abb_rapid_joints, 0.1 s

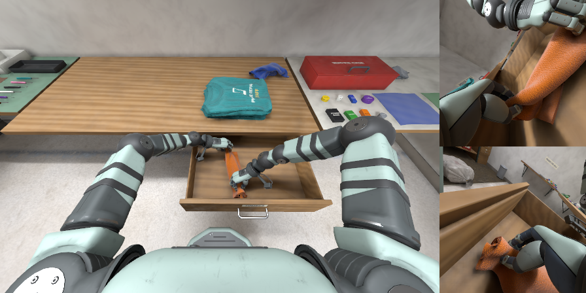R joints 100 27 31 104 3 -20 -100, 365 -87 690, -23 0 -97, 0 100 0, 12, tips 13 25 105, 20 48 107, 4 50 106, -11 51 101. L joints 83 7 30 54 -36 -25 -83, 560 -39 707, 14 -39 -91, -5 92 -40, 5, tips 14 -35 102, 17 -53 105, 3 -52 105, -11 -48 102. Torso joints 648. Base. Head 0 55. Camera 127 -1 1370, 57 0 -82, 0 -100 0
T_ROB_R: MoveAbsJ [100.1,27.2,31.2,103.6,2.7,-20.2,-99.6], vmax, fine, tool0;
T_ROB_R: g_MoveTo 11.6;
T_ROB_R: Set_thumb [12.9,24.6,104.8];
T_ROB_R: Set_index [19.6,47.5,106.6];
T_ROB_R: Set_middle [4.0,50.1,105.7];
T_ROB_R: Set_ring [-10.5,51.3,101.4];
T_ROB_L: MoveAbsJ [82.9,7.4,29.9,54.5,-35.7,-24.8,-82.8], vmax, fine, tool0;
T_ROB_L: g_MoveTo 5.0;
T_ROB_L: Set_thumb [13.8,-35.2,102.2];
T_ROB_L: Set_index [17.1,-53.2,105.5];
T_ROB_L: Set_middle [3.2,-52.4,105.3];
T_ROB_L: Set_ring [-10.6,-48.0,102.5];
Set_torso [647.6];
Set_base [0.0,0.0,0.0];
Set_head [0.0,55.0];

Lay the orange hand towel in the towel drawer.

T_ROB_R: MoveAbsJ [99.9,27.1,31.2,103.4,2.6,-20.1,-99.7], vmax, fine, tool0;
T_ROB_R: g_MoveTo 0.0;
T_ROB_R: Set_thumb [15.8,56.4,90.4];
T_ROB_R: Set_index [16.3,26.8,97.0];
T_ROB_R: Set_middle [4.2,40.8,101.2];
T_ROB_R: Set_ring [-10.3,49.0,100.4];
T_ROB_L: MoveAbsJ [83.7,6.8,29.3,54.9,-34.6,-24.6,-82.4], vmax, fine, tool0;
T_ROB_L: g_MoveTo 0.0;
T_ROB_L: Set_thumb [15.8,-56.2,91.4];
T_ROB_L: Set_index [16.6,-35.7,98.3];
T_ROB_L: Set_middle [3.8,-43.5,101.5];
T_ROB_L: Set_ring [-10.3,-46.6,102.0];
Set_base [0.0,-0.1,0.0];
Set_head [0.0,54.9];
